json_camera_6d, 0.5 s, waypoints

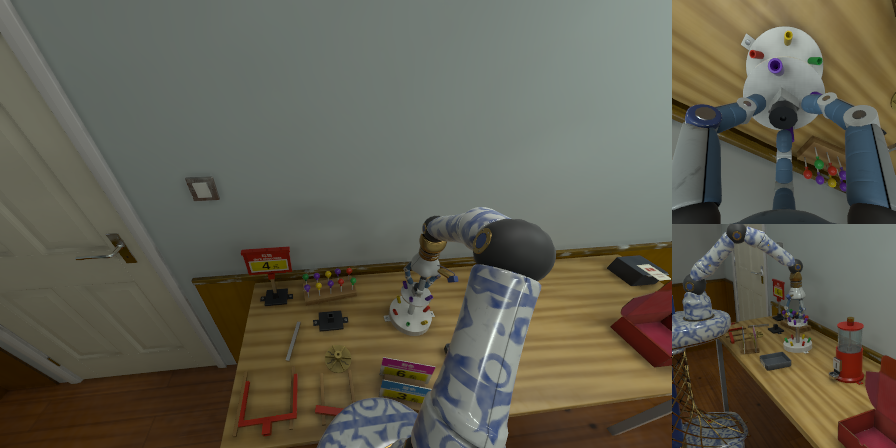R 284 213 825, 1 80 60, -98 13 -15, 42, tips 0 -29 147, 25 15 146, -25 15 146. Base. Camera 845, 0 -80 -59
{"arm": {"position": [0.284, 0.213, 0.825], "rotation": [0.198, 0.590, -0.783, -0.980, 0.125, -0.154], "gripper": 0.042, "thumb": [0.000, -0.029, 0.147], "index": [0.025, 0.015, 0.146], "middle": [-0.025, 0.015, 0.146]}, "base": [0.000, 0.000, 0.000]}

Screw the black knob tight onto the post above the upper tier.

{"arm": {"position": [0.284, 0.214, 0.824], "rotation": [0.792, 0.365, -0.489, -0.610, 0.477, -0.633], "gripper": 0.031, "thumb": [0.000, -0.023, 0.147], "index": [0.019, 0.011, 0.147], "middle": [-0.020, 0.011, 0.147]}, "base": [0.000, 0.000, 0.000]}
